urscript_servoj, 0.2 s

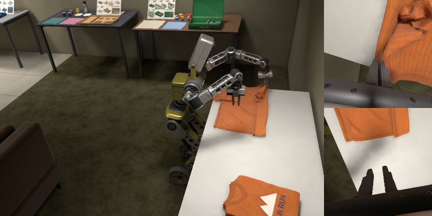R joints 144 58 -110 92 118 -113 -55, 387 -330 1073, 5 0 -100, 100 0 5, 22. L joints 110 42 -117 69 104 -73 -67, 587 316 853, 20 0 -98, -98 1 -20, 3. Torso joints 258. Base. Camera 477 -1894 2133, -29 77 -57, 95 30 -9
servoj([2.5129, 1.0097, -1.9206, 1.5976, 2.0523, -1.9707, -0.9676]) # right
rq_move(204) # right
servoj([1.9227, 0.7279, -2.0414, 1.1989, 1.8140, -1.2735, -1.1694]) # left
rq_move(247) # left
set_torso([0.258])
set_base([0.000, 0.000, 0.0000])

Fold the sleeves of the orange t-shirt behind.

servoj([2.5124, 1.0109, -1.9209, 1.6007, 2.0515, -1.9692, -0.9661]) # right
servoj([1.9780, 0.8334, -2.0901, 1.4032, 1.7443, -1.1851, -1.0666]) # left
rq_move(241) # left
set_base([0.000, 0.000, -0.0002])
